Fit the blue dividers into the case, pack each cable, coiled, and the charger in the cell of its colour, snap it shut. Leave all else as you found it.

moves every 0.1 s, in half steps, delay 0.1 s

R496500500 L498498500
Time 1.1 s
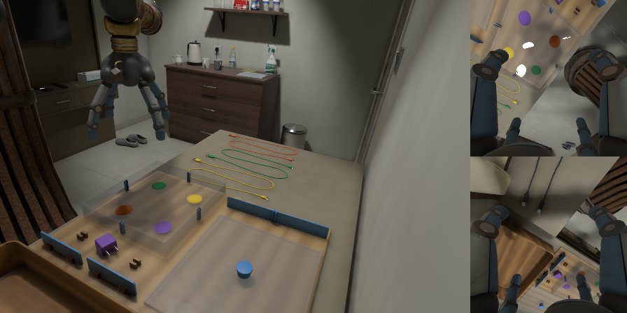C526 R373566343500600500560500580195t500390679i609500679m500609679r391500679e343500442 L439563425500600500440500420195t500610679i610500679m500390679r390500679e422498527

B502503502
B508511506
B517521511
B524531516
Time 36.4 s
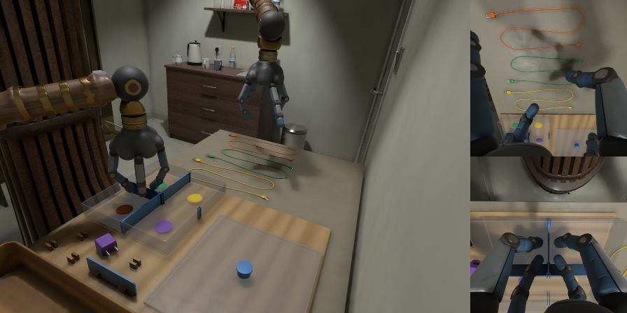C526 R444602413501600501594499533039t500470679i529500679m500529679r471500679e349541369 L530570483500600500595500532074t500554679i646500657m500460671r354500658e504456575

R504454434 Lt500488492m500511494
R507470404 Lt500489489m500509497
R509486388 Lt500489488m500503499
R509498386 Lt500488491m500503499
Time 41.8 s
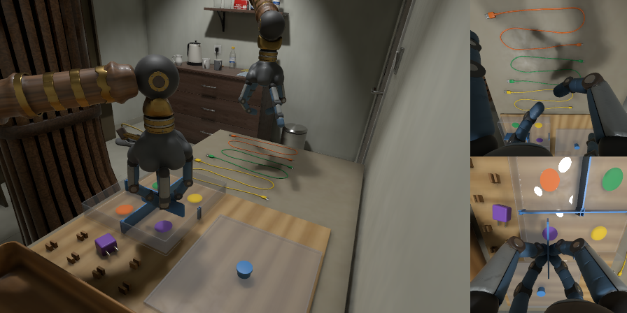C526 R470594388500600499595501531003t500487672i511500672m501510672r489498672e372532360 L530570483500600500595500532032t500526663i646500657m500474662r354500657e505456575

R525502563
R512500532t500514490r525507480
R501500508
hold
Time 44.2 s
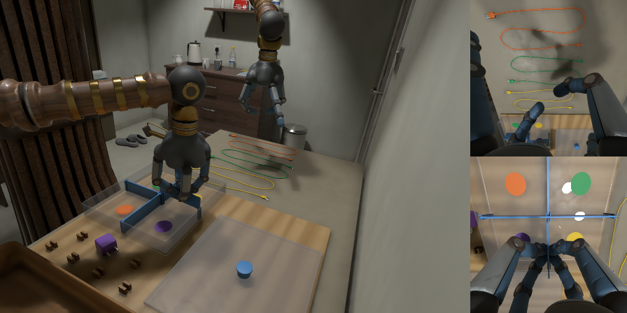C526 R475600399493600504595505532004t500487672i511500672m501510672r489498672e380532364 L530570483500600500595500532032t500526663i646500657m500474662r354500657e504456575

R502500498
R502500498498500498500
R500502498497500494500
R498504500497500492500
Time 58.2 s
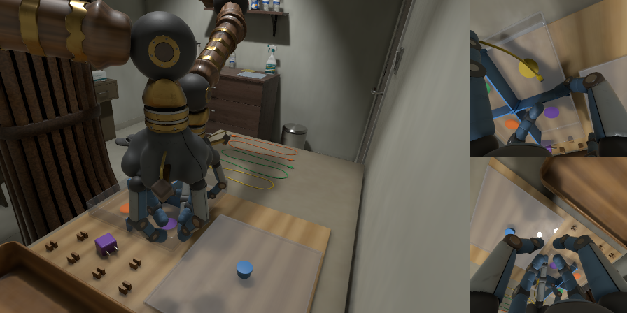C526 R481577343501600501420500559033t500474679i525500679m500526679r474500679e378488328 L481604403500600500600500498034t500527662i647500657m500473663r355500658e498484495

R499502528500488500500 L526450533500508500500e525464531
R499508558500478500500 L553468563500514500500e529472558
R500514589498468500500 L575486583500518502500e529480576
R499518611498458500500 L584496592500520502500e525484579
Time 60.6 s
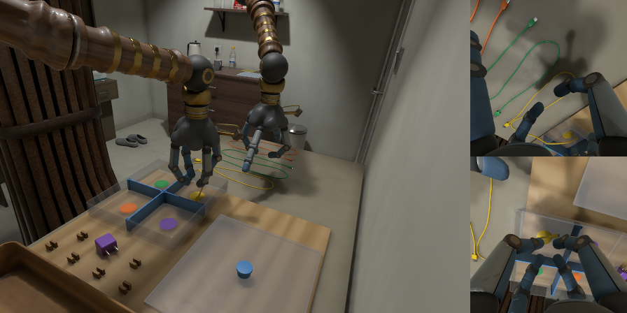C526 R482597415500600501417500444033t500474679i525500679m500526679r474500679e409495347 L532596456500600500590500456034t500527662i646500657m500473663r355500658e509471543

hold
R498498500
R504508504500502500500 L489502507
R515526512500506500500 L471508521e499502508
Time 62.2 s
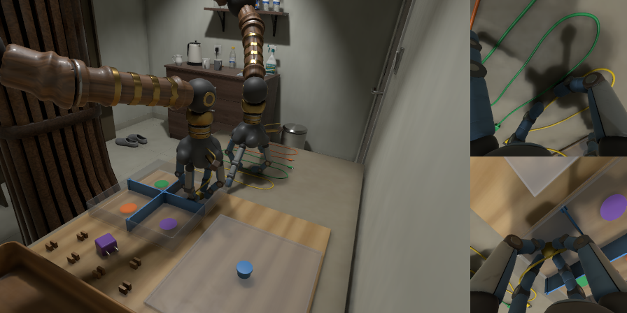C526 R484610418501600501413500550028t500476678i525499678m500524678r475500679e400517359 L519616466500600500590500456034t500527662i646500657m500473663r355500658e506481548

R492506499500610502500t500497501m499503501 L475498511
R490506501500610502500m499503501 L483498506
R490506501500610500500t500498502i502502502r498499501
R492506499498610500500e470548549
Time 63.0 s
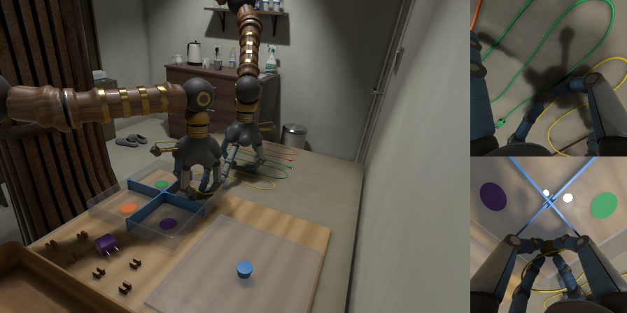C526 R483610418501600500556500583032t500475679i525500679m500526679r475500679e385539379 L515616467500600500590500456034t500527662i646500657m500473663r355500658e506481549

R496508502500610500500e485532557
R496508502500610500500t500497501r500501500e486526553
R496508502500610500500e488524553
R496508500498612500500e490522551
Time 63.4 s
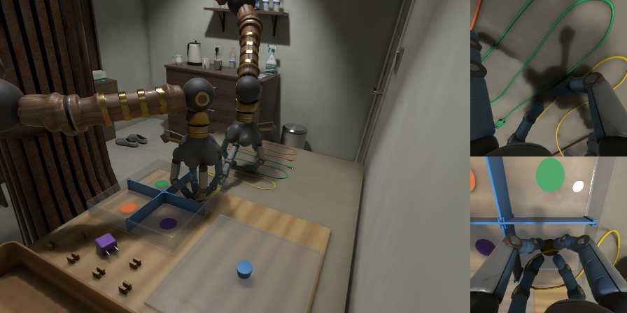C526 R483610418500600500597500525032t500474679i526500679m500526679r474500679e383544388 L515616467500600500590500456034t500527662i646500657m500473663r355500658e506480549

R496508500498610500500r500499500e493518545
R498508500498608500500m499501501e495514540
R498508498498606500500e496512536
R498508498498606500500m499502501e496510532
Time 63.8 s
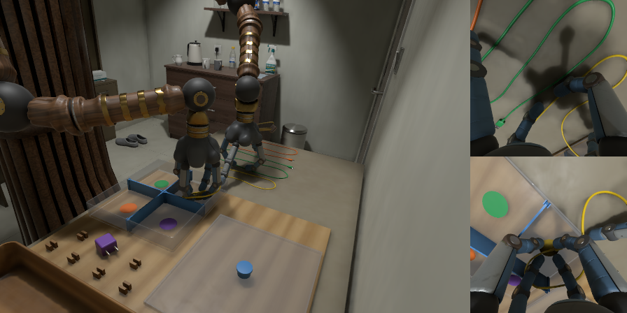C526 R482610418499600500579501439032t500474679i526499679m500525679r474500679e381549400 L515616467500600500590500456034t500527662i646500657m500473663r355500658e506481549

R498508498498606500500t500498501i503503502e497506528
R498508498498606500500m499503501e499506524
R498508498498604500500e499506522
R496508498498602500500e500504520
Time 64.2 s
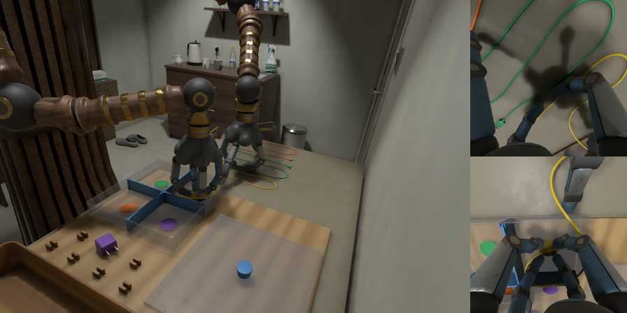C526 R483610418499600500512500401032t500474679i525500679m500525679r474500679e380551405 L515616467500600500590500456034t500527662i646500657m500473663r355500658e506481549

R496508498498602500500e500502518
R496508498500602500500
R496508498500600500500t500498501m499502501
R496508496500600502500i505503502
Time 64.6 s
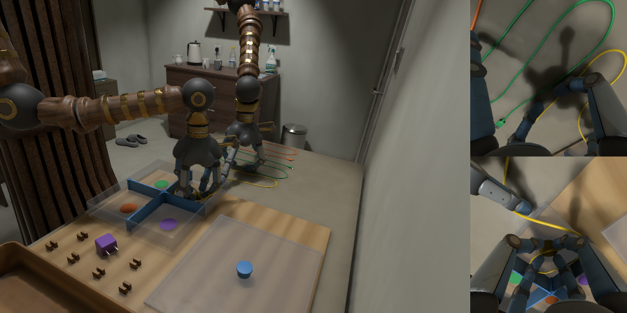C526 R483610418500600501441501419032t500474679i525500679m500526679r474500679e379551410 L515616467500600500590500456034t500527662i646500657m500473663r355500658e506481549

R496508498500602502500m499502502
R496508498500580502500t500501500i501501500m499500500r501500499
R494508499500514502500t500507497i490500496m500491496r510500496 L498498500
R494506499500454500500t500512494i482500491m499483491r518500491
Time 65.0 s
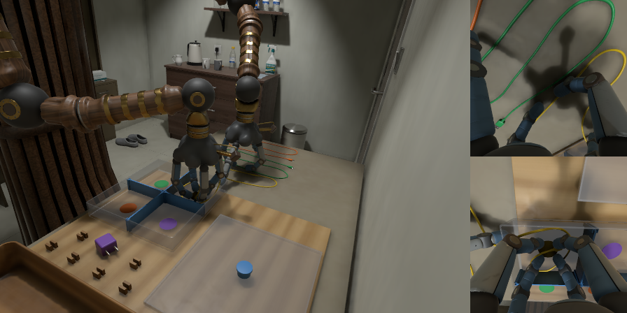C526 R483610418500600501406500467031t500475679i525500678m500525678r475500678e379552412 L515616467500600500590500456034t500527662i646500657m500473663r354500658e506481549

R496502500500430500500t500514493i479500489m500479489r521500489e506496483
R498488500500432500500t500508496i486500493m500487493r513500493
R498470496500450500500t500499501i498501500m502499500r499500501
R496460498500466500500t500497502i501502501m502502502r497500502
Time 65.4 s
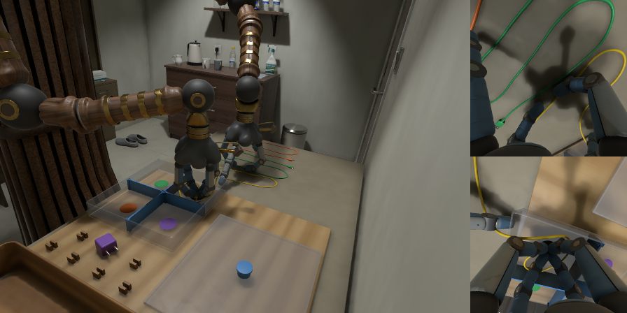C526 R483609418500600500431500428009t500485674i513498674m498513673r488500672e379551410 L515616467500600500590500456034t500527662i646500657m500473663r354500658e506480549

R498450500500476500500t500496503i503502502m502504503r495500504
R498448500500480500500t500497502i503502502m502504503r495500503
R498458500500482502500t500494503i509501504m501508504r491500505
R498474500500486502500i510501503m501508503r492500503
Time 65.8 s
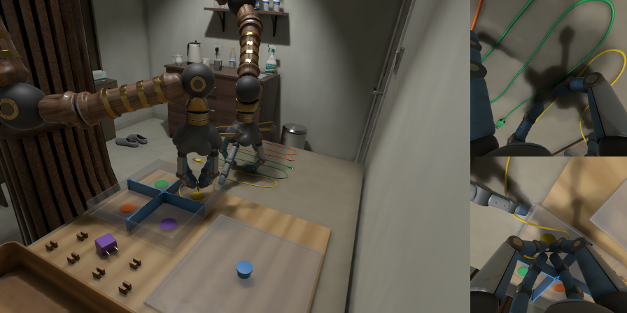C526 R483599418500600500445500416018t500480677i517500676m500518677r483500676e381550408 L515616467500600500590500456034t500527662i646500657m500473663r354500658e506480549

R498488500500492500500i507500502m500506502
Rm500502501
R496498498
Ri499500500
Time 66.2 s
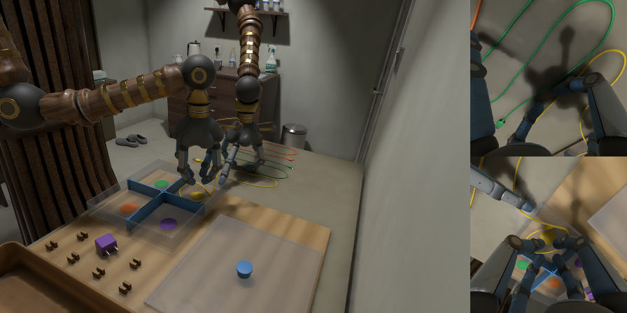C526 R483597418500600500450500413029t500476679i525500679m500525679r476500679e381550408 L515616467500600500590500456034t500527662i646500657m500473663r354500658e506480549

hold
hold
hold
hold
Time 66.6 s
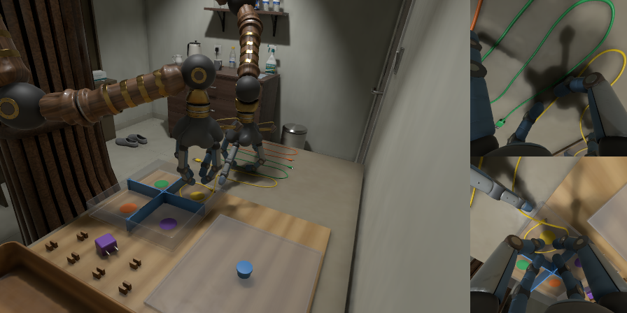C526 R483597418500600500450500413029t500476679i524500679m500524679r476500679e381550408 L515616467500600500590500456034t500527662i646500657m500473663r354500658e506480549

hold
hold
R494494481500484500500t500499500i501500500
R489490460500464500500 L498496500
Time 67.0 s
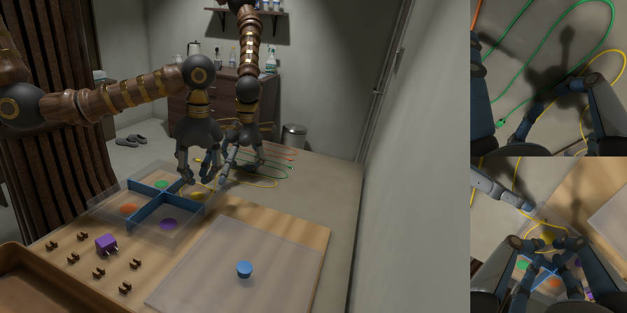C526 R482597418500600500451500413029t500476679i524500679m500524679r475500679e381550407 L515616467500600500590500456034t500527662i646500657m500473663r354500658e506480549

R485486440502446500500e494496467 L500482502502500498500
R480482427502432500500e491494459 L500464502506498497500
R480478415500424500500 L500446500513498495500
R478478413500420500500 L500432498519500492500
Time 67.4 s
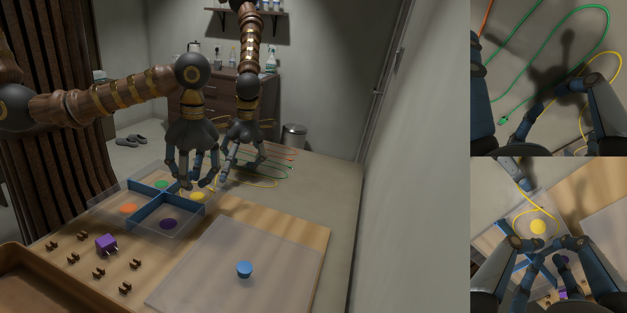C526 R479593404500600500493500400030t500475679i525500679m500524679r475500679e378550400 L516611468501600503590500457034t500527662i646500657m500473663r354500658e508475548

R478480411500418500500 L497426494523500489500
R478480411500416500500 L493428489528500487500e517448427
R478478409500416502500e491482439 L487430486528500487500e514450417
R477476407500416502500e490478430 L480436482529500489500
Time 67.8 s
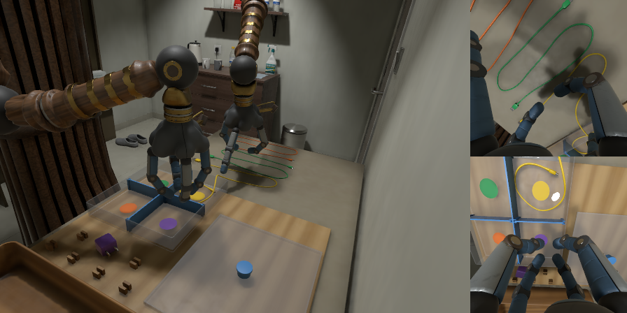C526 R475589384500600500553500415030t500475679i525500679m500524679r475500679e374548391 L516595467510597520590499457034t500527662i646500657m500473663r354500658e511463536

R477478407500414500500e488476430 L477444477530500487500
R476478409500412500500e484472428 L473450475530500487500
R477476407500410500500e485466422 L471456472530500487500
R479478417500408500500e485462422 L469462470532500488500
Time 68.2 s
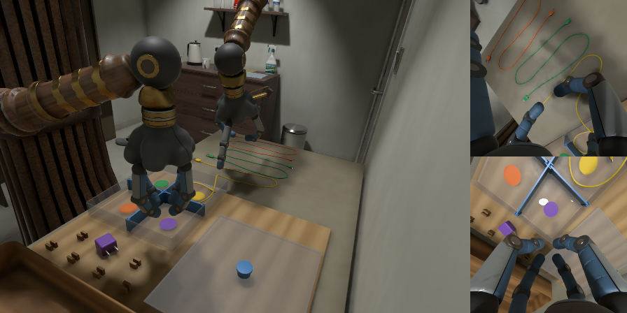C526 R470584364500600500594500466030t500475679i525500679m500524679r475500679e370542375 L511583463519590539590500457034t500527662i646500657m500473663r354500658e510458516

R486486444500402500500e486460430 L467468468534500486500
R494492469500398500500e491460439 L470472466534500484500
R500494486500396500500e495462443 L472478466532500486500
R500496496500396500500e496462445 L477488471528500487500
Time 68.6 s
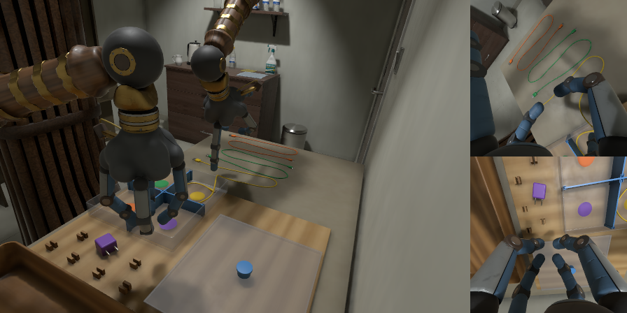C526 R467582352500600500592500540030t500475679i525500679m500524679r475500679e366534362 L505576456529575559590500457034t500527662i646500657m500473663r354500658e503459492

R500498500500396500500 L484502480523500489500
R502496500500396500500 L491514487517500492500
R502496498500396498500 L495526495
R502496496500396498500e500450448 L498532502
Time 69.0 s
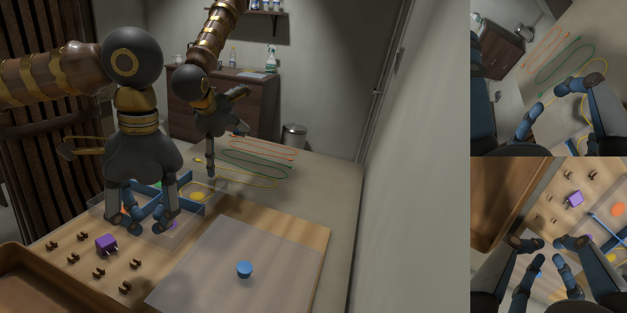C526 R468582351500600500536500593030t500475679i525500679m500524679r475500679e364526351 L502577452533563570590500457034t500527662i646500657m500473663r354500658e496466481

R500498498500398500500 L500534504
R500498498502402500500 L500530502
R500498498502412500500 L500524504
R500496498500428498500 L498518502
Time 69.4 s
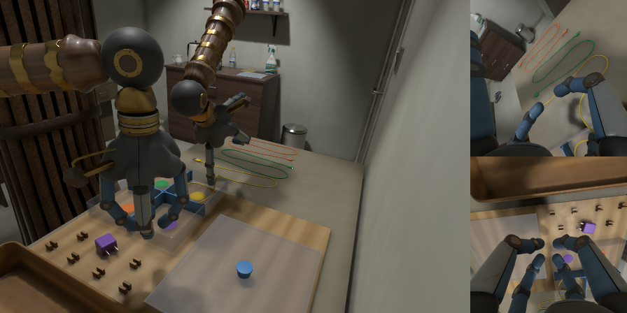C526 R468582350500600500461500592030t500475679i525500679m500524679r475500679e364515341 L502584452533563570590500457034t500527662i646500657m500473663r354500658e495471480

R498496500500446498500 L498512500
R498496500500462500500 L495506495
R500498502500482500500 L491502491
L487500486e486504478
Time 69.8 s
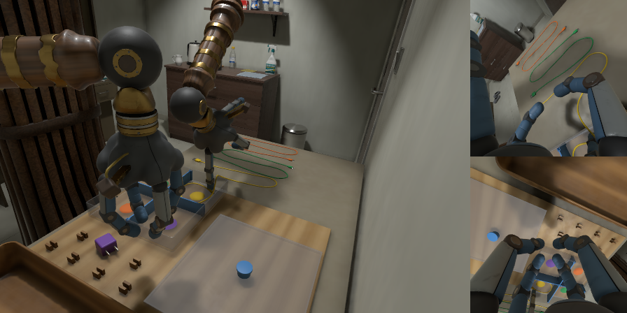C526 R468582350500600500430500572030t500475679i525500679m500524679r475500679e364511338 L502586451533563570590500457034t500527662i646500657m500473663r355500658e493473478

L486500482
L482500480r498499499
R498498502 L478500479
L478500481r497499498
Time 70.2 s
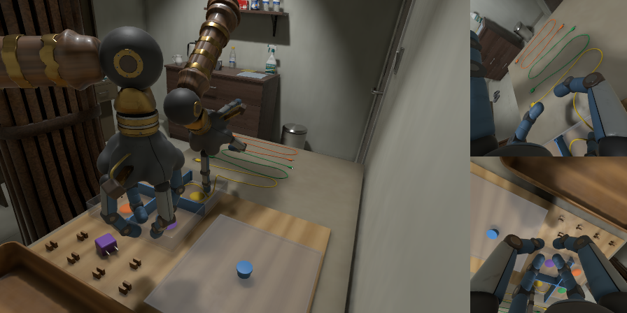C526 R469582350500600500430500572030t500475679i525500679m500524679r475500679e364512338 L499586446533563570590500457034t500527662i646500657m500473663r356500659e491474474

L480500482
L480498484r497500497
L483498488r500499500
L487500492r497500498
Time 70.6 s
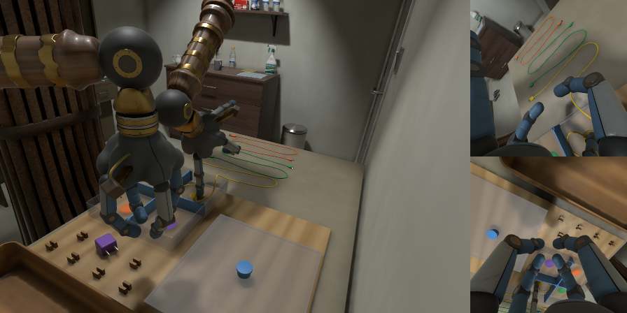C526 R468582350500600500430500572030t500475679i525500679m500524679r475500679e364512338 L494586442533563570590500457034t500527662i646500657m500473663r355500659e488475471

Lr498500498
L498496504r498500498
L503492506r497500497
L507482507
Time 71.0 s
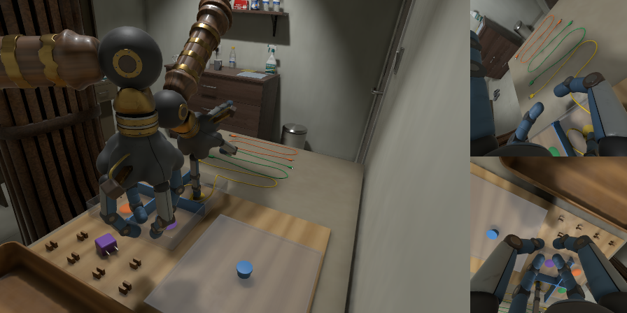C526 R468582350500600500430500572030t500475679i525500679m500524679r475500679e364512338 L493586441533563570590500457034t500527662i646500657m500473663r355500658e488475471

L507466507r499500499e508474501
L507452507
L509440511
L507444513r501500501
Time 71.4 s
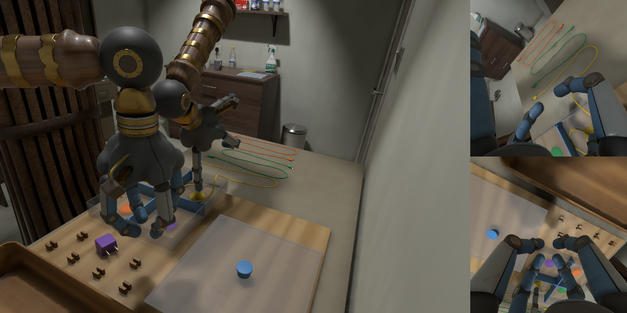C526 R468582350500600500430500572030t500475679i525500679m500524679r475500679e364512338 L495578442534563570590500457034t500527662i646500657m500473663r353500657e492467474

L503468508
L500490504
hold
hold
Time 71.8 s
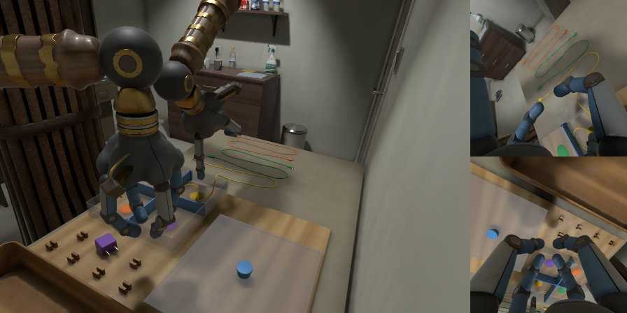C526 R468582350500600500430500572030t500475679i525500679m500524679r475500679e364512338 L496572443533563570590500457034t500527662i646500657m500473663r354500658e493465475

hold
hold
R499496506 L499500506
L501500506
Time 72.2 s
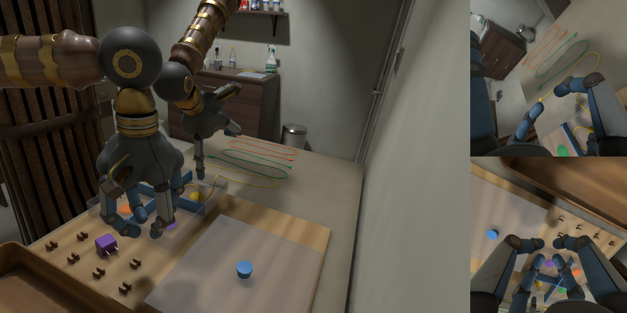C526 R468582350500600500430500572030t500475679i525500679m500524679r475500679e364512338 L496572443533563570590500457034t500527662i646500657m500473663r354500658e493465475

hold
hold
hold
hold
